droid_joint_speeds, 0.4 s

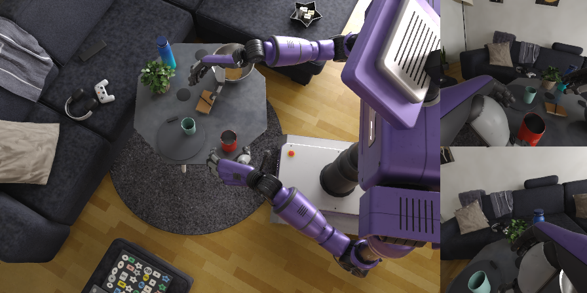R joints 9 22 -13 109 16 -53 66, 796 -274 671, 35 60 -72, 87 -50 0, 105, tips 26 16 218, 37 147 219, 7 147 219, -21 148 213, -48 152 191. L joints -2 12 -27 118 7 -49 60, 613 26 629, 16 -69 -70, -97 -23 0, 123, tips 26 -7 217, 37 -156 219, 7 -156 219, -22 -158 213, -48 -160 190. Torso joints 390. Camera 496 531 2266, 10 -30 -95, -99 -16 -5

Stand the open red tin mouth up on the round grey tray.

[0.00, 0.00, 0.00, 0.00, 0.00, 0.00, 0.00, 0.37, 0.000, 0.000, 0.000, 0.000, 0.000, 0.000, 0.000, 0.000, 0.000, 0.000, 0.000, 0.000, 0.000, 0.000, 0.000, 0.06, 0.02, -0.11, -0.10, -0.10, 0.07, 0.14, 0.31, -0.001, -0.013, 0.000, 0.000, 0.005, 0.001, 0.000, 0.003, 0.000, 0.000, 0.010, 0.000, 0.000, 0.008, 0.001, 0.001]
